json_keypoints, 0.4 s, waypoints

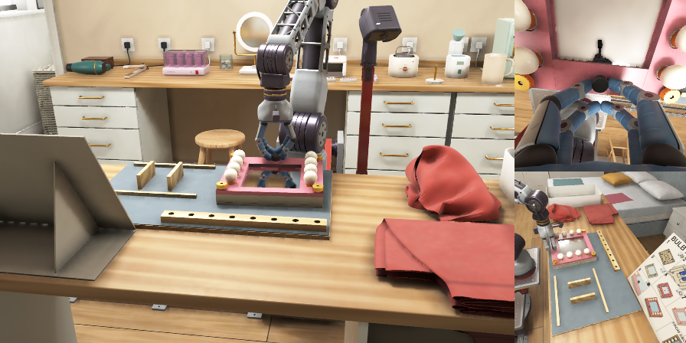R 533 -63 866, 0 0 -100, 17 -99 0, 20, tips 18 -17 147, 18 18 147, -18 7 143, -18 -7 143. Base. Camera 1786 86 1314, -92 -15 -37, -15 99 -2
{"arm": {"points": [532.2, -62.1, 986.1, 529.2, -43.0, 866.0, 535.8, -82.0, 866.2], "thumb": [18.1, -17.5, 146.9], "index": [18.4, 18.1, 147.1], "middle": [-18.4, 6.8, 143.3], "ring": [-18.4, -6.8, 143.3]}, "base": [0.0, 0.0, 0.000]}

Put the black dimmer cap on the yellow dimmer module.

{"arm": {"points": [532.1, -62.3, 989.1, 528.5, -39.1, 869.1, 536.4, -85.9, 869.2], "thumb": [18.1, -23.0, 145.9], "index": [18.4, 24.2, 146.0], "middle": [-18.4, 12.7, 143.3], "ring": [-18.4, -13.7, 143.3]}, "base": [0.0, -0.5, 0.000]}
